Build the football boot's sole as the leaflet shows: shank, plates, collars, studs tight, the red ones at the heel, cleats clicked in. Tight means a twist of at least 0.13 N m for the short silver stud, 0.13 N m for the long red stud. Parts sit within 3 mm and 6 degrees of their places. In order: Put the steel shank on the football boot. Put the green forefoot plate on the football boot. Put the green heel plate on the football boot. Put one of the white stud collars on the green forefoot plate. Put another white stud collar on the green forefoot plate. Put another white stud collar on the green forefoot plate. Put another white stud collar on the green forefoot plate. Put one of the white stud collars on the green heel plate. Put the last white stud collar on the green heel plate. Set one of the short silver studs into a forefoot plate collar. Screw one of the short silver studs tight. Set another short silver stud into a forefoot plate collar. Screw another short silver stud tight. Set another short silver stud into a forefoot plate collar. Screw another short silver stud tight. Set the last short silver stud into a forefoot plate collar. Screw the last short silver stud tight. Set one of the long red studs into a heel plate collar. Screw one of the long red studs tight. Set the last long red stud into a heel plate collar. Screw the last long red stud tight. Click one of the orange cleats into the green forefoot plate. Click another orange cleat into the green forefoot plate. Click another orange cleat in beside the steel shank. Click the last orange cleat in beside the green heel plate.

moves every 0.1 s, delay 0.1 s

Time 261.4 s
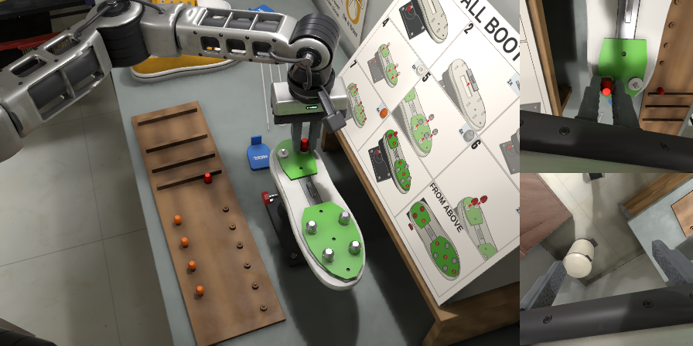C552 R465634272500600500509500600110e443593205 L520678401500600500400500499016e451631417

L500500499500559500500
L500500499500559500500
L500500499500558500500
Re499500500 L500500499500556500500e500497500
L500500499500546500500
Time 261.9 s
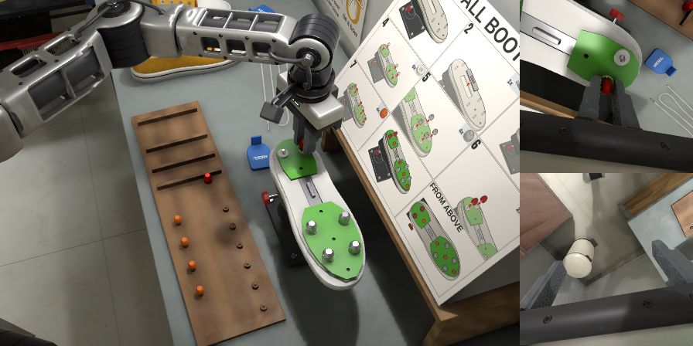C552 R465634272500600500509500600110e443593205 L521678401500600500456500590016e451631417

L500500500500533500510
L499500500500518501507
hold
hold
L500500500500498500500
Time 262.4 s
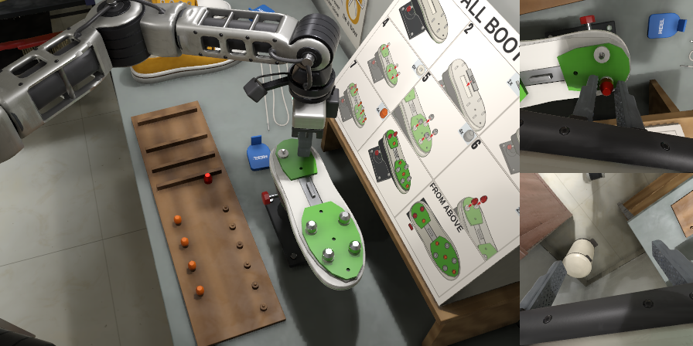C552 R465634272500600500509500600110e442593205 L520678401500600500507500600023e451631416

L500500500500488500500
L500500500500474500500
L500501500500459500500
L500500500500447500500
L500500500500443500500
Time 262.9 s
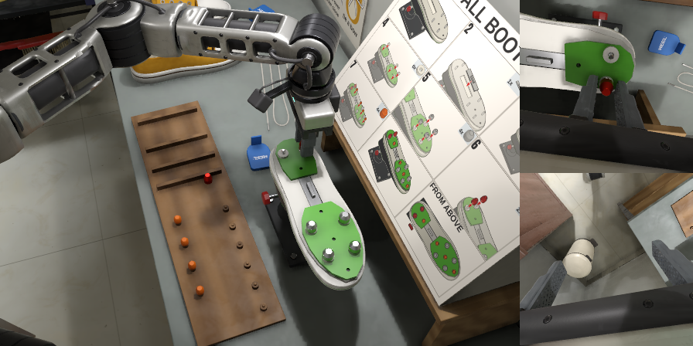C552 R465634272500600500509500600110e443593205 L520678401500600500469500595023e451631416

L500500500500442500500
L500500500500441500500e499498500
L500500500500441500500
L500500500500442500500
L500501500500442500500
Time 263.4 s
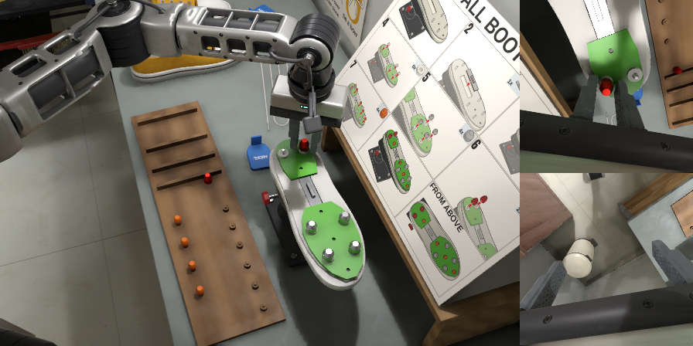C552 R465634272500600500509500600110e443593205 L520678401500600500401500514023e451631416

L500500500501441500500
L500499500501441500500
L500500500500442500500
Re499500500 L500500500500442500500e499497501
L500500500500442500500
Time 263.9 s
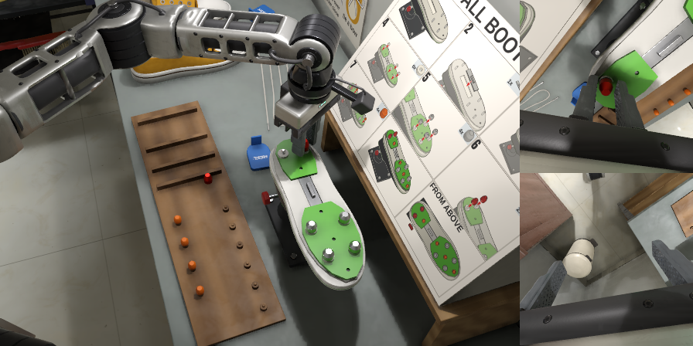C552 R465634272500600500509500600110e443593205 L520678401500600500444500417023e451632416

L500499500500441499500
L500500500500441500500
L500501500500442500500
L500501500500442500500
L500500500500442500500
